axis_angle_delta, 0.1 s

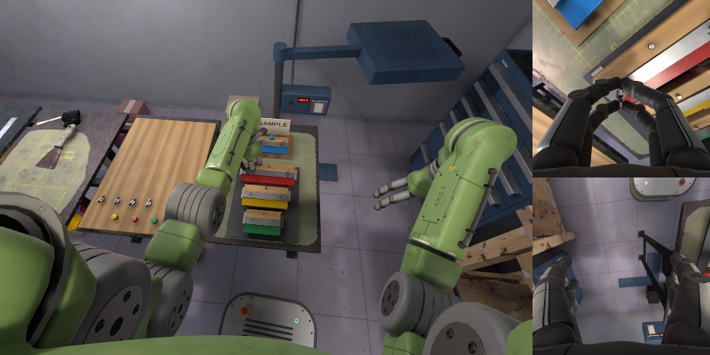R 433 -311 204, 0 0 -100, 0 100 0, 126, tips 18 -74 147, 18 74 147, -18 74 147, -18 -74 147. L 578 156 62, 0 0 -100, -56 -83 0, 0, tips 19 5 147, 18 -7 147, -18 -8 146, -18 8 146. Base. Camera 101 11 780, 52 9 -85, 17 -99 0

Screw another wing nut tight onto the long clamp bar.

right position: 0.0 0.0 0.0
left position: -0.1 0.0 -0.5; thumb: 0.0 -0.5 -0.2; index: 0.0 0.7 -0.3; middle: 0.0 0.5 -0.2; ring: 0.0 -0.5 -0.2
base: 0.0 0.0 0.0
